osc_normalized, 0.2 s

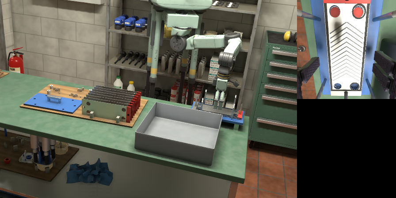R 800 101 99, 0 0 -100, 92 -40 0, 105. Base. Camera 2413 -536 870, -90 14 -42, 13 99 7

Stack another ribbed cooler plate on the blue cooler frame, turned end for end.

[-0.028, -0.071, 0.233, 0.000, 0.000, 0.000, -0.74, 0.000, 0.000, 0.000]
